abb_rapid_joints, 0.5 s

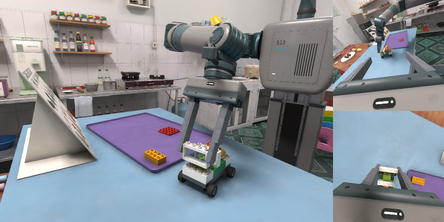R joints 93 15 -99 82 -110 72 69, 770 -21 937, 42 1 -91, 4 -100 0, 63. L joints 30 55 -1 106 -62 79 -53, 563 304 1108, 25 -90 -35, -97 -20 -17, 128. Torso joints 687. Base. Camera 1102 204 1135, -70 -67 -26, -69 72 1
T_ROB_R: MoveAbsJ [92.7,15.0,-98.8,81.8,-110.0,72.3,69.3], vmax, fine, tool0;
T_ROB_R: g_MoveTo 62.6;
T_ROB_L: MoveAbsJ [30.5,55.2,-1.2,106.1,-61.7,78.9,-53.3], vmax, fine, tool0;
T_ROB_L: g_MoveTo 128.0;
Set_torso [687.4];
Set_base [0.0,0.0,0.0];

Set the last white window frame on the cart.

T_ROB_R: MoveAbsJ [91.8,15.1,-99.2,81.9,-110.9,71.6,69.9], vmax, fine, tool0;
T_ROB_R: g_MoveTo 51.7;
